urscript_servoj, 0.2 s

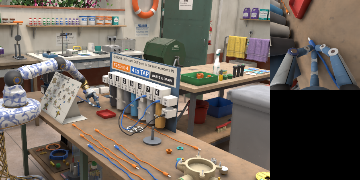R joints -6 73 23 60 105 -76 131, 673 0 15, 17 -71 -68, -14 66 -73, 8, tips 0 -15 147, 10 3 147, -10 3 147. Torso joints 516. Base. Camera -483 -1882 741, 61 75 -26, 78 -62 4
servoj([-0.1030, 1.2790, 0.4095, 1.0505, 1.8367, -1.3320, 2.2824])
rq_move(240)
set_thumb([0.000, -0.015, 0.147])
set_index([0.010, 0.003, 0.147])
set_middle([-0.010, 0.003, 0.147])
set_torso([0.516])
set_base([0.000, 0.000, 0.0000])

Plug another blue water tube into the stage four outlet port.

servoj([-0.0983, 1.2644, 0.4121, 1.0590, 1.8403, -1.3356, 2.2759])
rq_move(247)
set_index([0.011, 0.006, 0.146])
set_middle([-0.003, 0.002, 0.147])
set_base([0.000, 0.000, -0.0002])
